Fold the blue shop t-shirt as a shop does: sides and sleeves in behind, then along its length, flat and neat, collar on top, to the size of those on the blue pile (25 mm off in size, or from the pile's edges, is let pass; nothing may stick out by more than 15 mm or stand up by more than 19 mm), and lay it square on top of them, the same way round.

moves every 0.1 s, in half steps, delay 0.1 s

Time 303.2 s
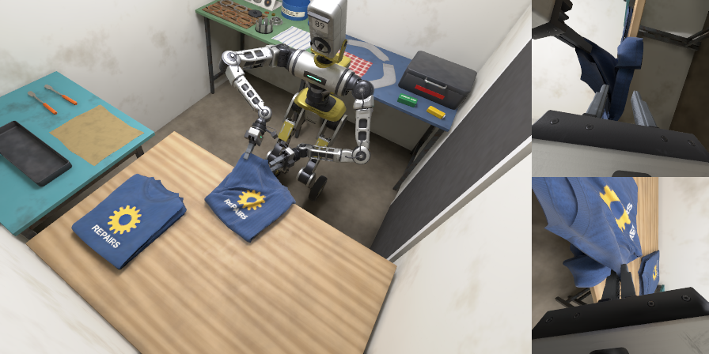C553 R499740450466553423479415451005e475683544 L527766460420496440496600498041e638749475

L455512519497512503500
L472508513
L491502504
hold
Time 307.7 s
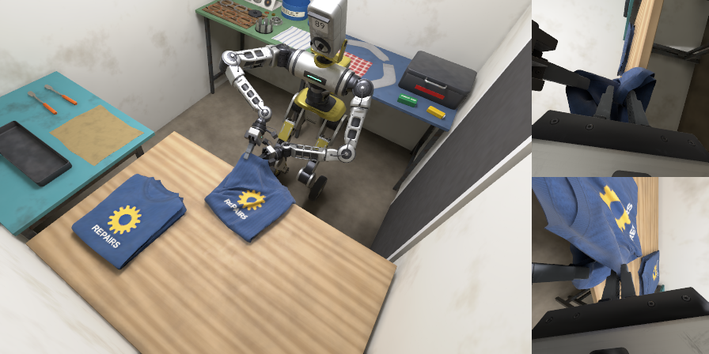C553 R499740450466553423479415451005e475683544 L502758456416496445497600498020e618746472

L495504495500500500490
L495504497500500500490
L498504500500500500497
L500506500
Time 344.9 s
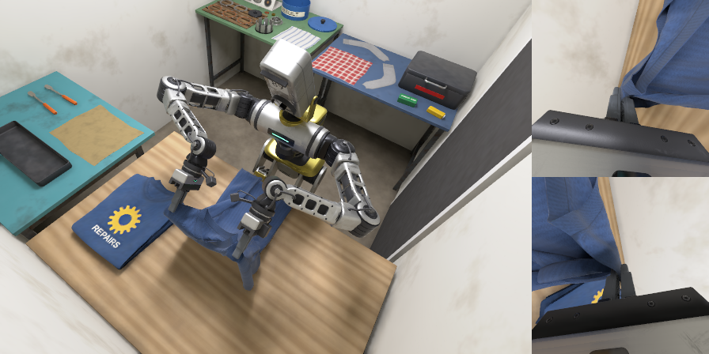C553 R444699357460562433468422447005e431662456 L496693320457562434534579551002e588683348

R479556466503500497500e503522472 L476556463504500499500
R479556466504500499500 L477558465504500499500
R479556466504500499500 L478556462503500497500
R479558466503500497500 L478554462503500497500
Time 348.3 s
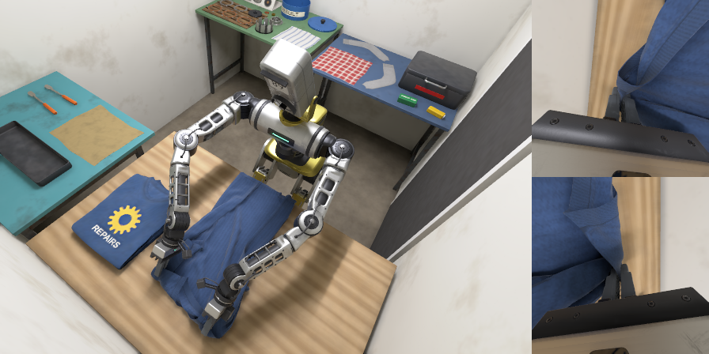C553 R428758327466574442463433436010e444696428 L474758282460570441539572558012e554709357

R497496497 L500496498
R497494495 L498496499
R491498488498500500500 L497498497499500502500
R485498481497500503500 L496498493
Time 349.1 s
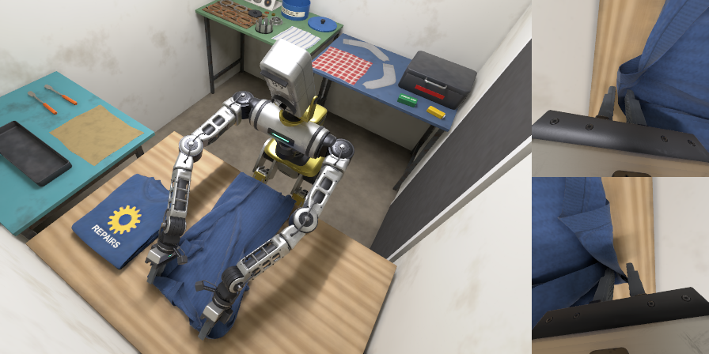C553 R424757320464571439464429439022e450701423 L473758280460569439538573557018e549709360

R484500475495500505500 L496500493499500502500
R484496477493500504500 L494498493499500502504
R488484486493500504500 L497484495497498503500
R494470491493500504503 L495468497493500504505
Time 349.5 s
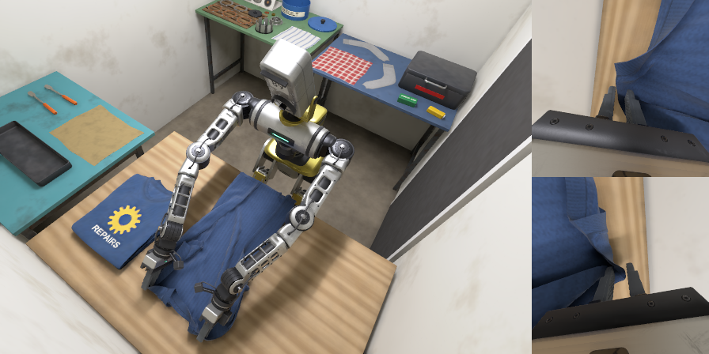C553 R421757316462567436466426442022e456704420 L472758279459567439537574556020e547709361

R495460495491502506500 L499460496491500504500
R499464494491500506500e481474507 L499464496493500506500
R498478499e488480503 L497478497
L500494498
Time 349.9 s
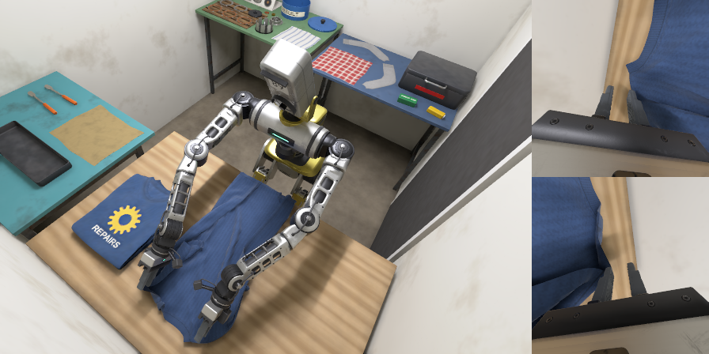C553 R420750314460562432469421446025e453700421 L471750278457562435535578552025e552707358

hold
hold
L500500500
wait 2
R508472515505504497511 L511470512503500497511
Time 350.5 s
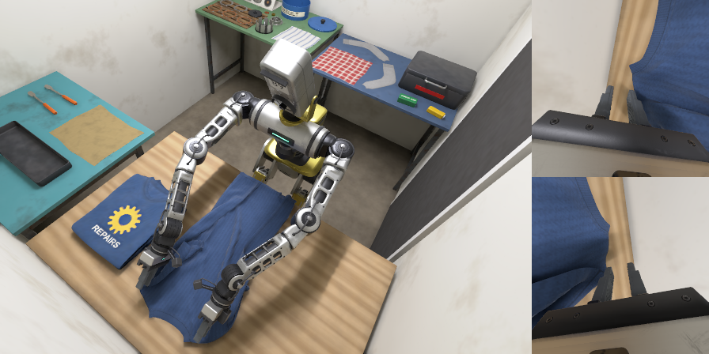C553 R419749314460561432469421447025e453699421 L471749278457562435534578552025e552707358

R514442530510506491523 L522442521509500494523
R514426538512506491500 L529428526512500491500e540454471
R516430537514504490512 L527430526512500491512e536454479
R516432537514504490500 L527430526512500491500
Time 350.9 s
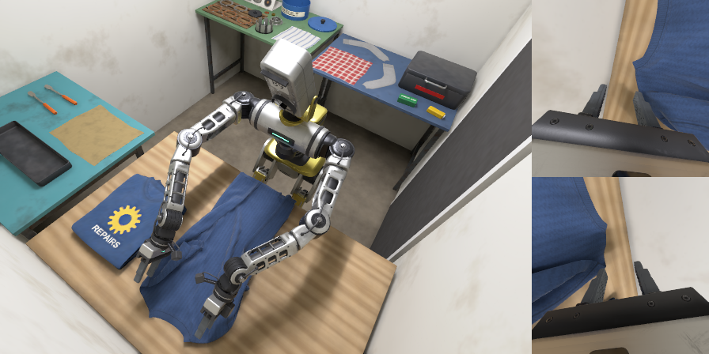C553 R422739320460567437464426443048e447690425 L475739282459567438537574556048e559701353

R516432539514504490507e485446524 L530434528514500490507
R519450551516504488500e482450527 L537450534516500490500
R523468560517502487507 L547468540517500487507
R525476566519500487500 L551476541519500487500
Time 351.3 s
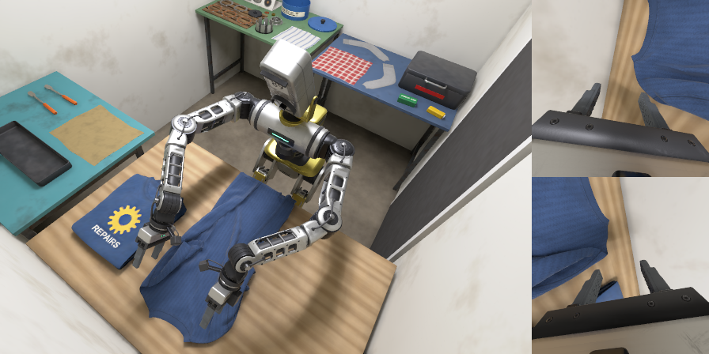C553 R425726329464576446457435437067e442679431 L482726288464576445542565563067e565693351

R525476568519500487507 L550478543519500487507
R525478568519500487500 L550476545519500487500
R525478566519500487507 L552478545519500487507
R525478566519500487500 L552478543519500487500
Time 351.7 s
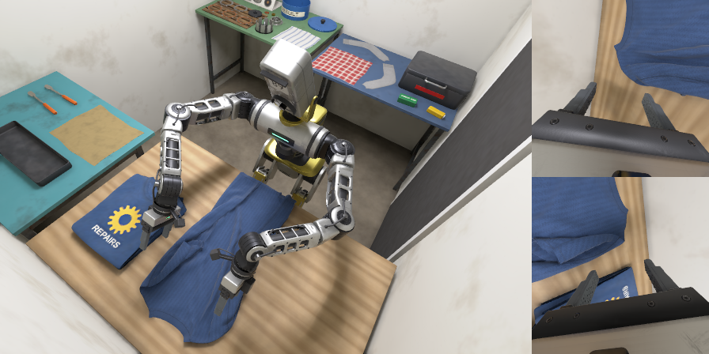C553 R431720345472587459451450428088e436672440 L494720299472586458548550572088e575689348

R525476566519500485507e488476534 L552478543519500485508
R525478568519500485500e489476532 L550476545519500485500
R525478568519500487507e491480529 L550476545519500487507
R527476567519500487500 L552478545519500487500
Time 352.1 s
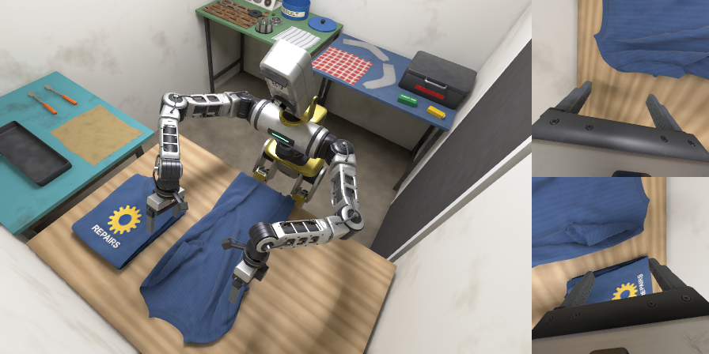C553 R436715360481594471447466422102e433667447 L505715309481594471552535578103e580686348

R525476566519500487508 L552478543519500487507
R525478566519500487500 L550476543519500487500e523482500
R524480562519500487500 L548478542519500487500e521476501
R516486539512500491500 L532488527512500491500e517484502
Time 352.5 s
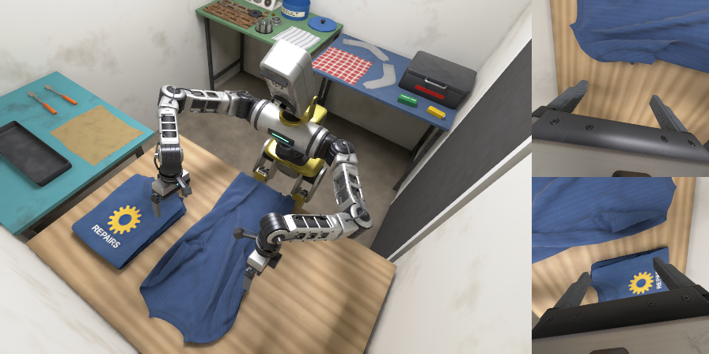C553 R440711373488598483445480419110e431666452 L514711318488598483554521581110e584684348

R505496513
hold
hold
R504510491500514498494 L498510499502500501494
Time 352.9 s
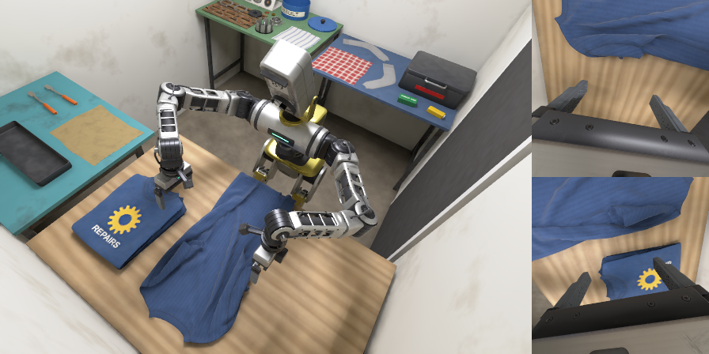C553 R442709378492599489445486418110e431665454 L518709321492599488555514582110e586681348

R506520482497526497487 L495524495504500501487
R505524478495530497500 L496530493506500500500
R505522480495532497494 L494530493507500502494
R507522480497532497500 L495528495505500503500
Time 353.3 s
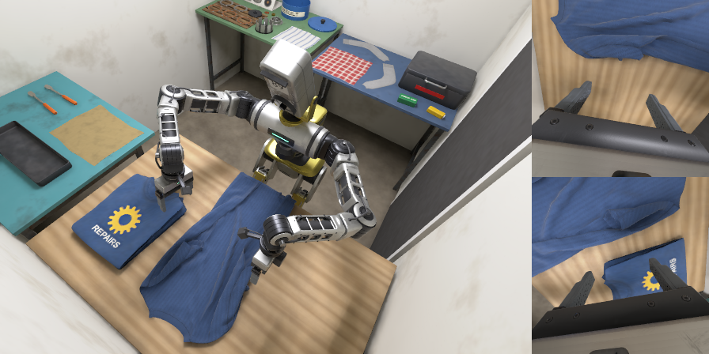C553 R443713375492599488433486428097e431666451 L517713320492599491555512583097e586684348

R507524480497530497494e508502484 L497528495505500503494
R505524480495530497500e508500484 L496528493505500503500
R505520480495530497494 L496528493506500500494
R507522480497530497500 L495530495506502500500
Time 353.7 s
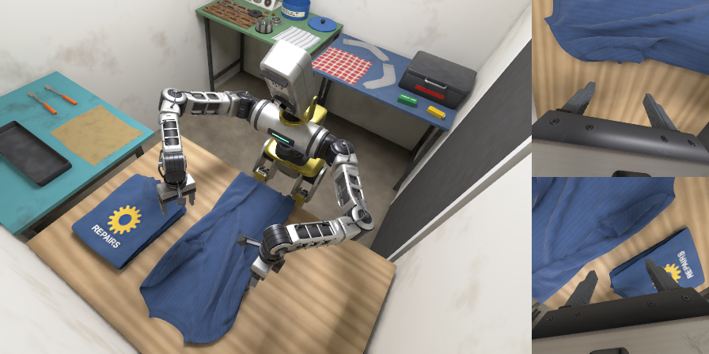C553 R444718370492599487417486446085e433667448 L517719319489599495555510583085e586687348

R507524480495532497493 L495530495505502503493
R507522480495532497500 L497528495505500503500
R505522480497530497494 L497526495504500501494
R505522480497530497500 L494528493506500500500
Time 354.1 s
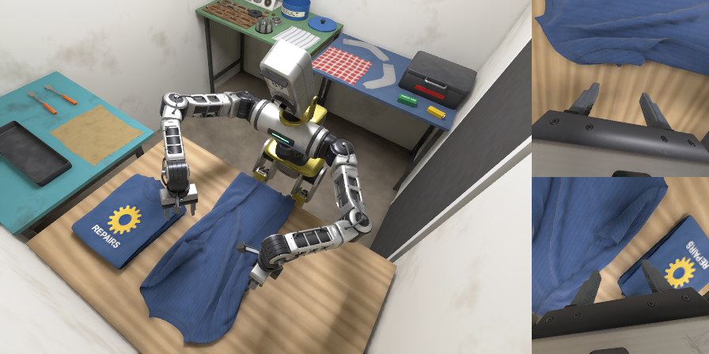C553 R446722366491599487406487468072e435669444 L516726318488599499555507583072e585690348

R507524480495530497494 L496530493506500500494
R505524480495530497500 L497528495505500503500
R505522480495530497495e510504483 L495528495505500503496
R504526483497530497500e511504485 L495528497
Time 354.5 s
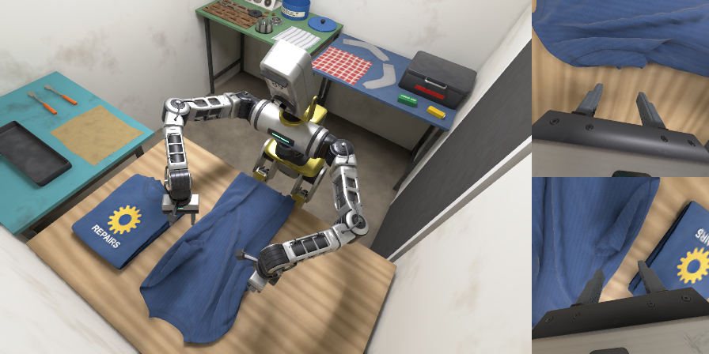C553 R448728361490599486401489493055e437671439 L515733316487599504555504583056e584694348

R503528487497526497495 L494528501502500501497
R501530489497526497500 L492528502502500501500
R500530490497526495495 L492528502504500501496
R501530487497526495500 L492530502504500501500
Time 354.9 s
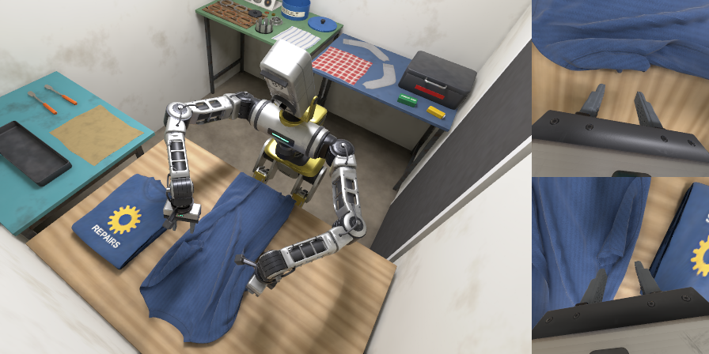C553 R448734359490598486401492512050e439673437 L513738316486599506555503583053e583696348

R501530487497526497495 L492530502503500503496
R501530489497526497500 L494528501e498506499
R501532489497526497495 L494528501502500501497
R499530488497526497500 L492526502
